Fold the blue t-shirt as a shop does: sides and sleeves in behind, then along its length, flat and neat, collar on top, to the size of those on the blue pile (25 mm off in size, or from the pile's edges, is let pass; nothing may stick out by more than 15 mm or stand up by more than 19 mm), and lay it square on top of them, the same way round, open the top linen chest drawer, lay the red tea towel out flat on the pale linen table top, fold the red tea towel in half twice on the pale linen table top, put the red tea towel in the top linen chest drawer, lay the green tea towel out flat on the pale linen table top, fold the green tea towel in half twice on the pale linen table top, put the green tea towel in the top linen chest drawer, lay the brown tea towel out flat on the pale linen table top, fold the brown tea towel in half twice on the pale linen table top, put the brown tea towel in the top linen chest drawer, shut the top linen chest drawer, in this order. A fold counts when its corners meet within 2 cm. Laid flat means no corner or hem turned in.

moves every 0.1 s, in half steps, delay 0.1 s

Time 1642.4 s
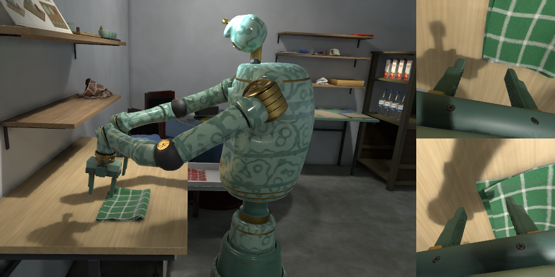C515 R409624559487599500599513502061e469561608 L411624505487599500599513502062e475569460

R535470500501500493500 L533470501498500493500
R537470499500500492510 L531470499500500492510
R537472502500500492500 L531470499500500492500
R537472502500500492509 L533470501500500492509
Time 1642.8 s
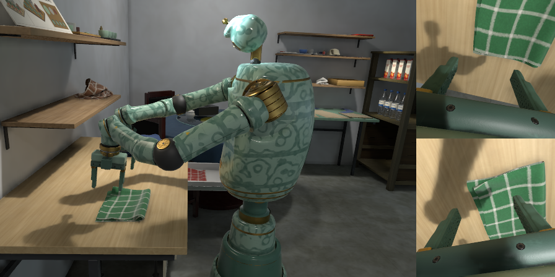C515 R416618559492600500600508502081e469558613 L418618505492600500600508502081e475568457

R537470502500500492500 L533470501500500492500
R534472499500500492500 L528472499501500493500
R523482499 L520482499
L508492500500500497500
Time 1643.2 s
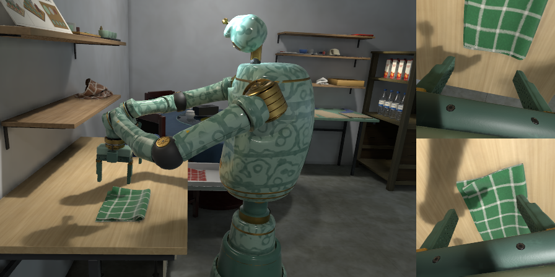C515 R422612559496600500600504502090e469555617 L423612505496600500600504502090e475566453

L501498501
hold
hold
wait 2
R501498499
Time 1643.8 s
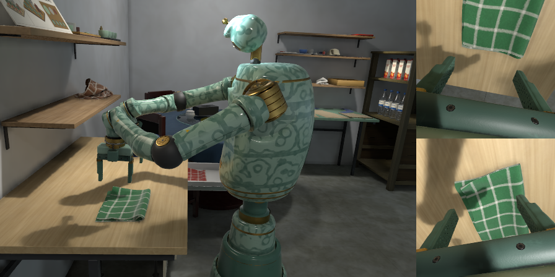C515 R423612559497600500600503502090e468555617 L423612505497600500600503502090e475566454

hold
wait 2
R494522497501500501482
R489544497501500501464
R486552498500500503500
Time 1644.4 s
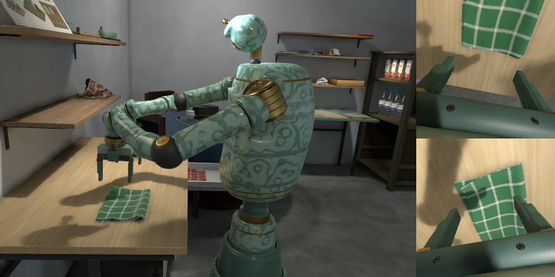C515 R421617558496600500600504502054e469557614 L424612505496600500600504502090e475566454

R487548499500500503482
R487546499
R489544500500500503482
R490544499499500504500
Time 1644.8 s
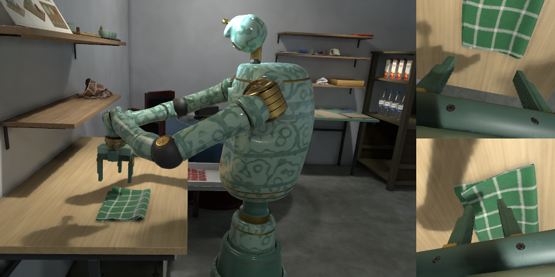C515 R419627558495600500600505502018e470562611 L424612505496600500600504502090e475566454

R490540499499500504482
R492536500
R493534499
R496534499
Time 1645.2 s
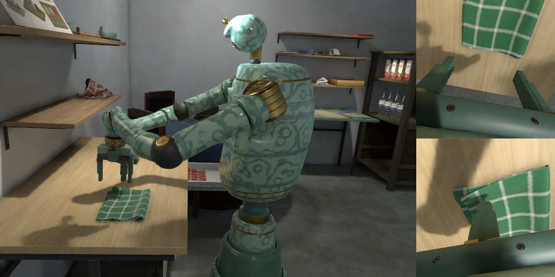C515 R417635558494600500600506502000e471566607 L423612505496600500600504502090e475566454

R497532500
R496528502
R497528503
R497524503
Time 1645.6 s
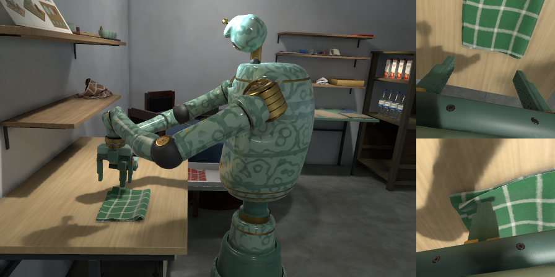C515 R416642558494600500600506502000e472569604 L423612505496600500600504502090e475566454

R497518500
R493510502
R492508503
R490506504
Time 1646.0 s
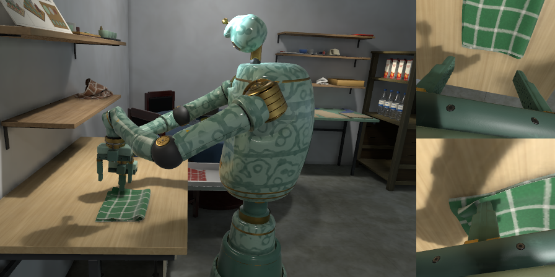C515 R414645559494600500600506502000e472570602 L424612505496600500600504502090e475566454

R490504504
R489500503500500503500
R486500503
R485500505500500503500
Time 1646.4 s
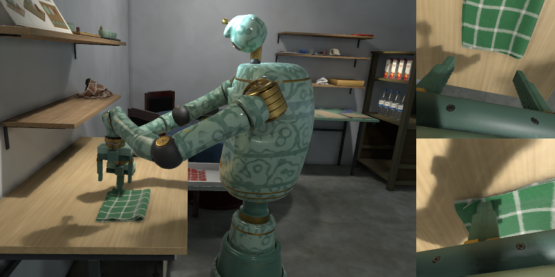C515 R412646560493600500600507502000e472570600 L424612505496600500600504502090e475566454

R485500505
R485500505
R485500505500500503500
R486498506
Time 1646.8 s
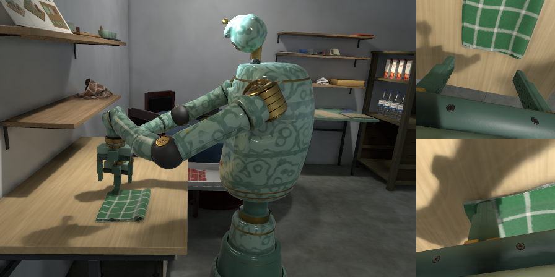C515 R408646561492600500600508502000e471569597 L423612505496600500600504502090e475566454

R487498505
R486500503500500503500
R487500505
R490500504
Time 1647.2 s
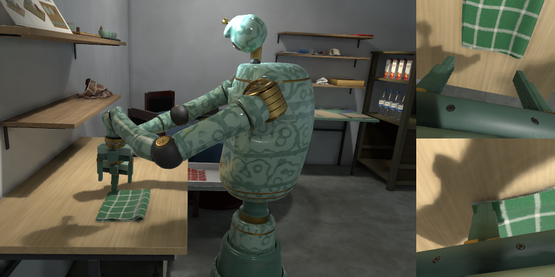C515 R406646562490600500600510502000e471568595 L423612505496600500600503502090e475566454

R493498502
R496498502
hold
R499500501
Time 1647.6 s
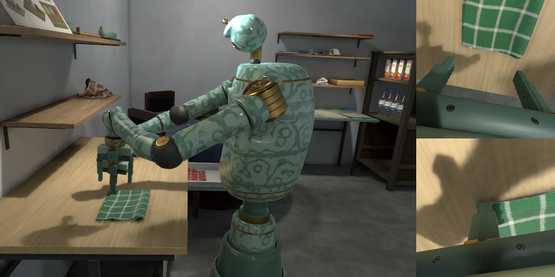C515 R404646562490600500600510502000e471567593 L423612505496600500600504502090e475566454

R497498500
R500492500
R500484500
R501476501
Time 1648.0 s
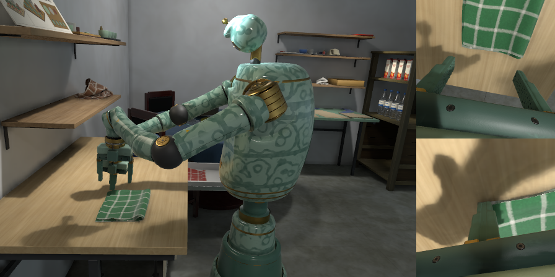C515 R404645562490600500599510502000e470567594 L423612505497600500600503502090e475566454

R501470501500500500510
R503466500
R506468500500500497510
R511466497
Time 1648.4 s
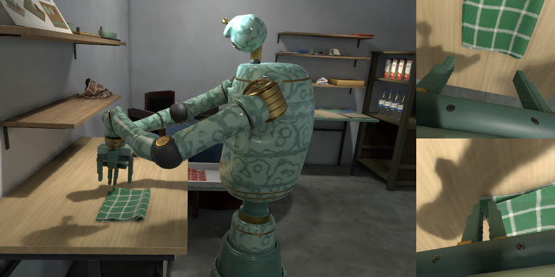C515 R404638562491600500600509502020e470565598 L423612505497600500600503502090e475566454

R514464497500500497510
R518462495500500497500
R523462497501500496510e495484526
R527460495500500494500
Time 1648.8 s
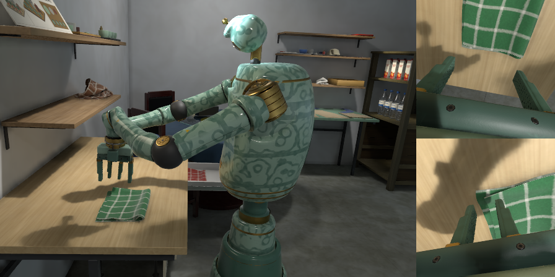C515 R408631561492600500600508502040e469563604 L424612505497600500600503502090e475566454

R527458495498500496510
R531454494498500496500
R535452492501500496510
R537452491501500496500
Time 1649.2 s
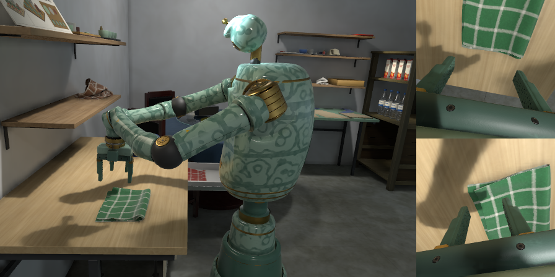C515 R414621560495600500600505502060e469560610 L423612505497600500600503502090e475566454

R535454492
R524470495500500497500
R510488498500500497500
hold
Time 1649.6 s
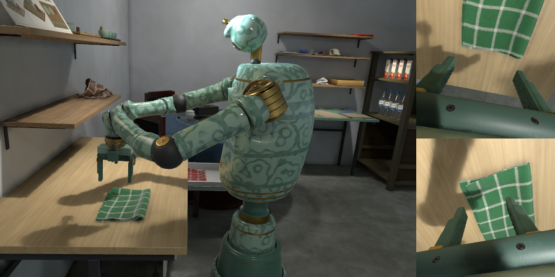C515 R419615559496600500600504502060e468557613 L424612505496600500600504502090e475566454

hold
R504524498500500497507 L503526508
R507548498500500497515 L505554515500500497500
R506556500 L506566517
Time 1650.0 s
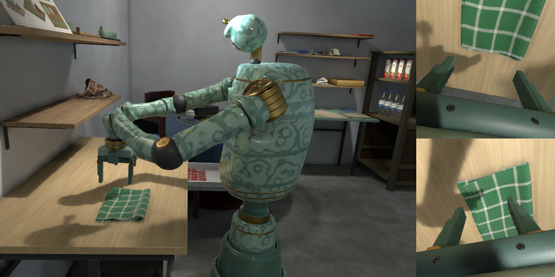C515 R419620558498600500600502502075e469560612 L424618507497600500600503502090e476568456

R504552498500500500507 L505560515
R506550497500500497500 L505556513500500500500
R506546497500500497508 L506552511500500497500
R504544501 L504548507
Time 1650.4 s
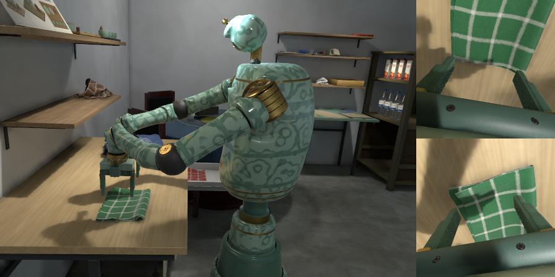C515 R420631558500600500600500502090e471565609 L425630509500600500600500502090e478573461

R503540500500500500500 L502542504
R503538500 L501538501
R500536500500500500500 L501536501
R500532500 L501532501500500500500
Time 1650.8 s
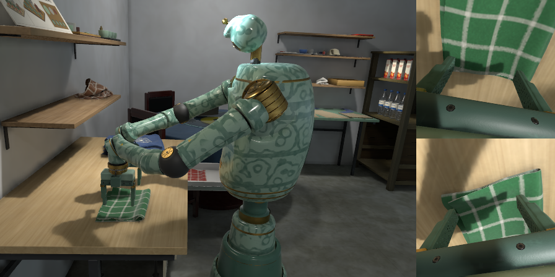C515 R421639558500600500600500502090e472569607 L425639510500600500600500502090e479576463

R500528500 L500530500
R500524500 L501524499
R501522499 L501520499
R501518499 L501518501
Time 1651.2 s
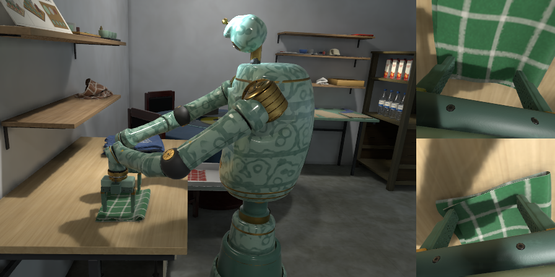C515 R421645558500600500600500502090e473571604 L425645510500600500600500502090e480578465

R500516500 L500516500
R500514500 L500514500
R501512501 L500510500
hold
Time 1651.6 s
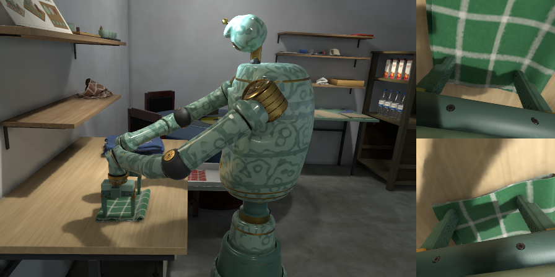C515 R421648558500600500600500502090e474572603 L425648510500600500600500502090e480579467

L501502501
hold
hold
R503502500 L503502500
L504504498
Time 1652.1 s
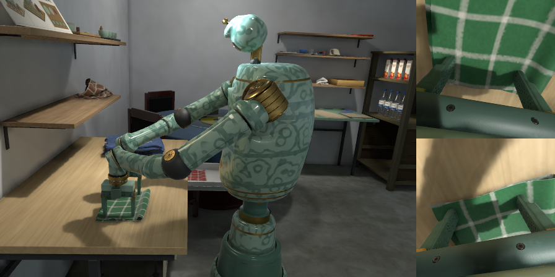C515 R421648558500600500600500502090e474572603 L425648510500600500600500502090e481579467

R511502500 L510504498
R521502501 L517504500
R526502502 L521504501
R527502501 L521504501
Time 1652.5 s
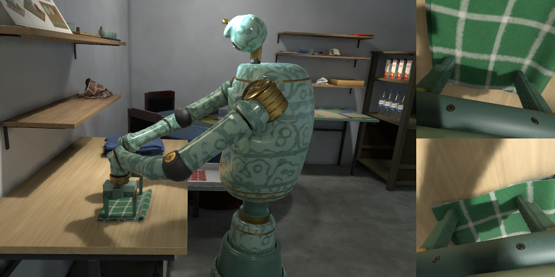C515 R424648558499600500600501502090e475573606 L427648510500600500600500502090e482580465

R524502501 L523504499
R524502501 L521504498
R524502501 L521504498
R524502501 L523504499
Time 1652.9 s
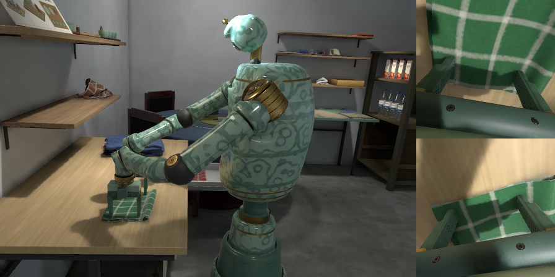C515 R428648558499600500600501502090e476574610 L431648510500600500600500502090e483581462

R525502499 L521504501
R524502501 L520504499
R516502501 L514504500
hold
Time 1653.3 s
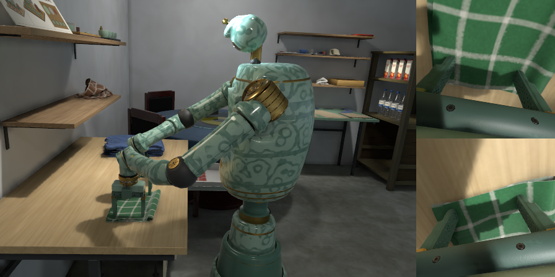C515 R432648558499600500600501502090e477575612 L435648510500600500600500502090e485582460

hold
hold
B496500500
B485500500
B469500500
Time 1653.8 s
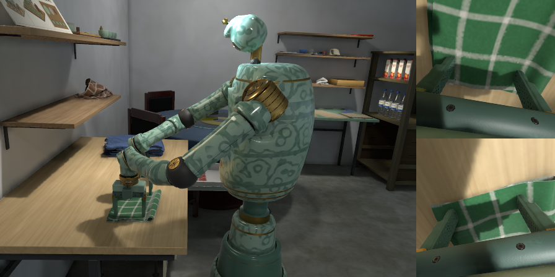C515 R433648558500600500600500502090e480575612 L435648510500600500600500502090e487582460

B455500499
B447500499
B446500499
B450500500
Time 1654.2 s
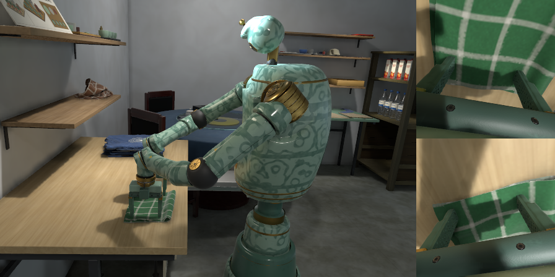C515 R453648559499600500600501502090e501575613 L456648511500600500600500502090e508582460

B460500500
B476500500
hold
hold
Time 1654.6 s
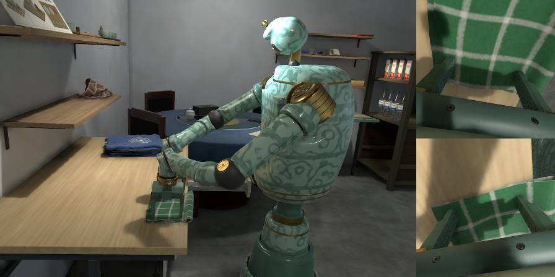C515 R468648559499600500600501502090e512575613 L470648511499600500600501502090e519583461

hold
hold
R500500500 L500500500
R500500500
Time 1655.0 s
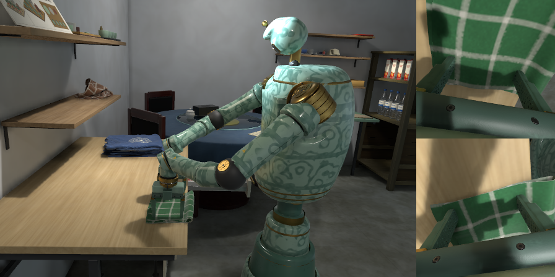C515 R467648559500600500600500502090e512575613 L470648511500600500600500502090e519582461

R500494500 L500494500
R501484501 L503484500
R500476500 L501478499
R501474499 L500476500
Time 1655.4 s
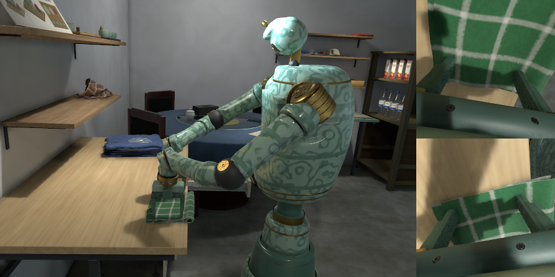C515 R467646559500600500600500502090e511574614 L470646511500600500600500502090e519582459

R503476500 L500476500
R503476500500500500497 L500474500500500500497
R501474501500500506500 L501474499500500506500
R503470500499500516500 L503472500500500517500
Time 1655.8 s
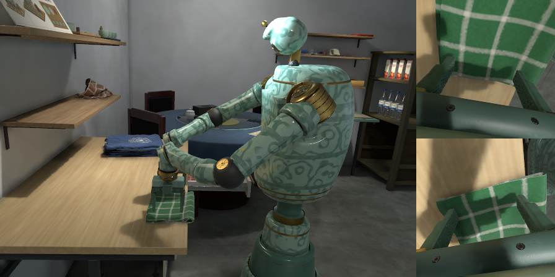C515 R467641559499600500600501502087e511572616 L469641511499600500600501502087e518580458

R510468501499500524500 L510470498499500524500
R517468502501500525495 L517468497499500527496
R524468504501500525500 L523468497499500527500
R527470504499500524500 L525472497499500524497
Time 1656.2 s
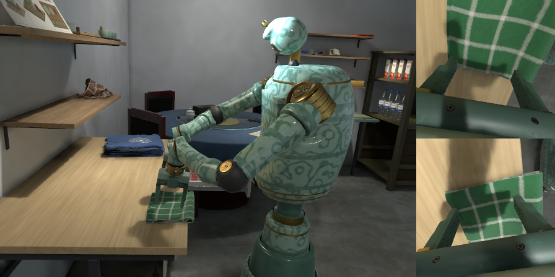C515 R470634560482598500598518502082e513571624 L472634511482598500598518502083e522581450

R530476503499500524500 L528476496499500524500
R530482503499500527495 L530482495498500526497
R533490503501500528500 L534490496499500527500
R538498503499500530497 L537496496499500530497
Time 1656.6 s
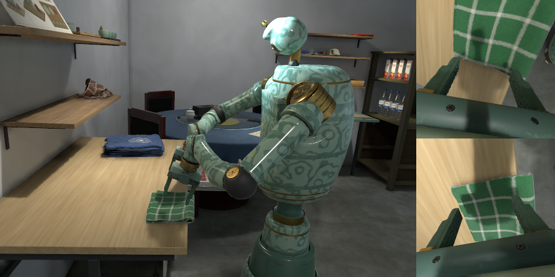C515 R476629560463593499593537502077e517572630 L478630510463593499593537502077e527583444

R545500504498500531500 L544502497499500533500
R554502504499500533497 L549504497499500533497
R557506504499502533500 L551506496499500533500
R554508501499502533497 L549508497499500533497
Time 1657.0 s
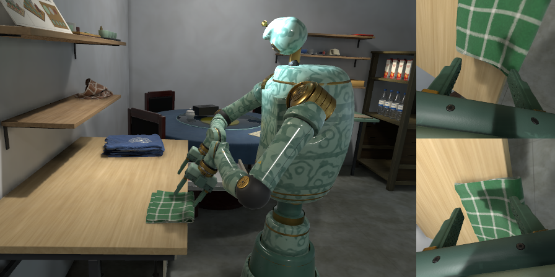C515 R486630561442582499582558502071e525579634 L487630509443582499582557502071e537588439

R544508503501500531500 L541508498498500534500
R533508503501500534500e530526498 L530508498498500534500
R520512502501500531500 L520512499499500530500
R511516500501500525500 L510516501501500525500
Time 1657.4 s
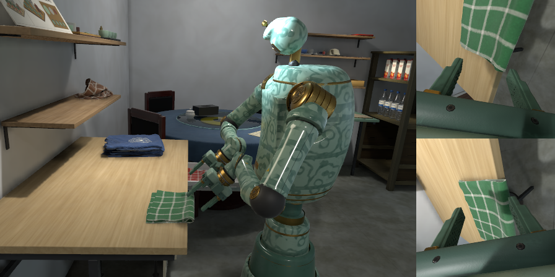C515 R494631562425566498566575501068e532585634 L495631509425566499566575501068e544592438

R504522498499500521500 L503522500499500521500
R503528500499500521497 L501528499499500521497
R501534501499500521500 L501534499499500521500
R501540501501500520500 L503538500499500521500e503510514
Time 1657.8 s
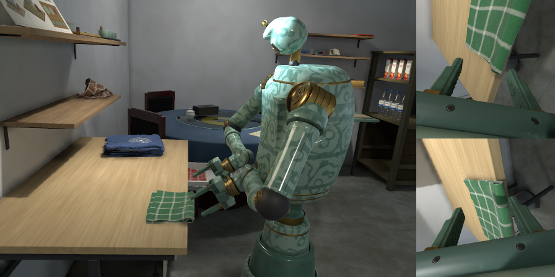C515 R495637562415552498552585501065e535589631 L496637509415553498553585501065e547594440

R500544500501500520500 L500542500499500521500
R500546500499500521500 L499544499499500521500
R500534500499500516500 L500534500499500516500
Re500506489
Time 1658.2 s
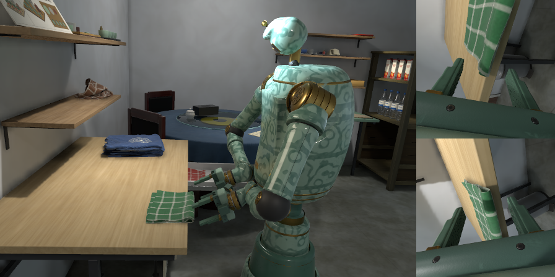C515 R495646562408539498539592501065e538593627 L496646509408539498539592501065e548597444

L501502501
R500500500
R500500500500500500497 L500500500500500500497
R492500500 L494500500
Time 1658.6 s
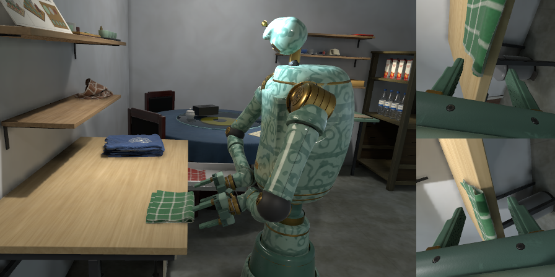C515 R495647562407537498537593501065e538593627 L496647509407537498537593500064e548597444

R479500499 L483500500
R470500499 L474500498
R467500499500500500496 L473498499500500500496
R467500499 L473498499
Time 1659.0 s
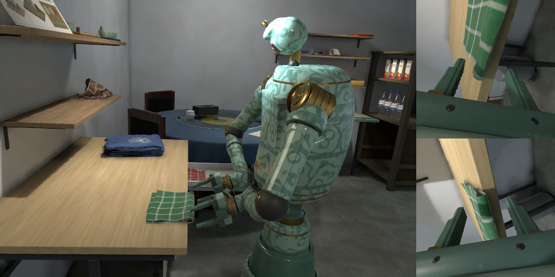C515 R491647561407537498537593501058e535592626 L492647509407537498537593500058e546596445

R467500499500500500490 L473498499500500500490
R479500499 L482500499
R492498500500500500490 L494498500501500499490
R503496500 L504498501
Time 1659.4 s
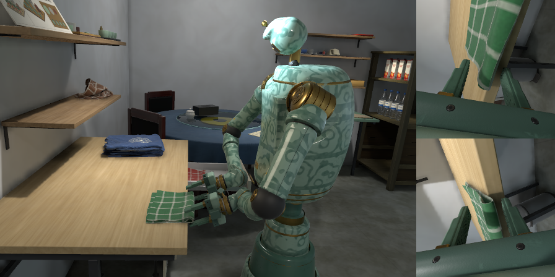C515 R485647561407537498537593501038e533591625 L488647509407537498537593501038e544596445

R506496500500500500490 L506498500500500500490
R504498501 L506498500
R504498501500500500492e494496500 L504498498500500500492
R504500501 L503500500
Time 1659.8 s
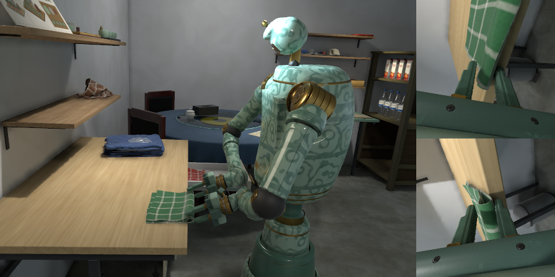C515 R485646561407537498537593501020e533590626 L489646509407538498538593501020e545596445

R504502498500500500493 L503502500500500500493e496498502
R504504498 L504504501e494498503
R503506500500500500492 L504506501500500500495
R503506500 L503506500
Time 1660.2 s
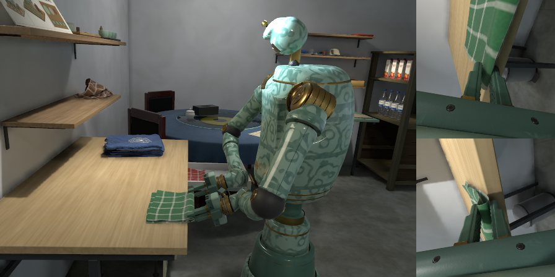C515 R486647561407537498537593501015e533591625 L489647509407538498538593501007e544596445

R504504498500500500493 L504506498
R506504500500500500493 L506506500
R504506501500500500493 L504506501
L503504500
